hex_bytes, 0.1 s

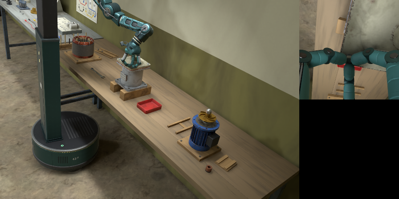R -10 758 1652, 0 100 1, 92 -1 39, 9, tips 0 -14 136, 11 6 136, -10 6 136. Base. Camera 986, 7 51 86, 99 -13 0

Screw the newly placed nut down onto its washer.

7FC80B7FB7FC805574E848007EC7FF8008008007EC804800800800800
